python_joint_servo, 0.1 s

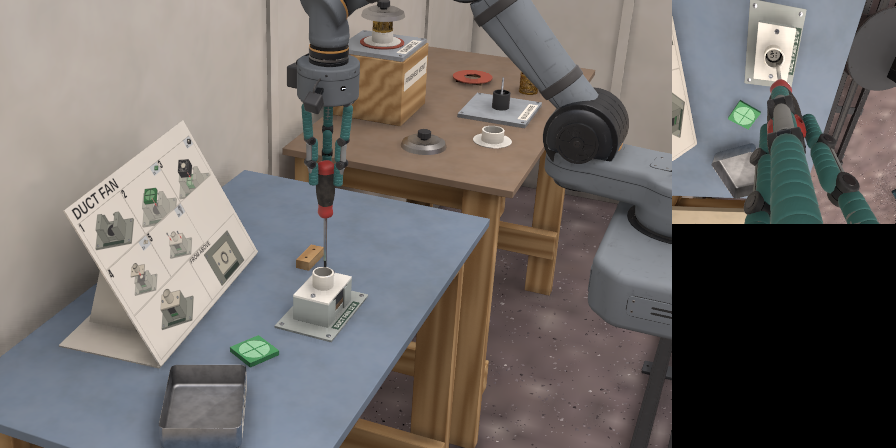R joints 8 -7 35 83 -20 73 16, 633 -34 1097, 1 0 -100, -62 -79 0, 31. Torso joints 875. Base. Camera 2 1384 1792, 35 -82 -45, -91 -40 2
arm.servo_j([0.142, -0.116, 0.604, 1.446, -0.358, 1.273, 0.286])
arm.gripper.move(0.031)
torso.move(0.875)
base.move(0.000, 0.000, 0.000)

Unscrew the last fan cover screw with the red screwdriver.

arm.servo_j([0.072, -0.039, 0.603, 1.452, -0.361, 1.270, 0.737])
arm.gripper.move(0.000)
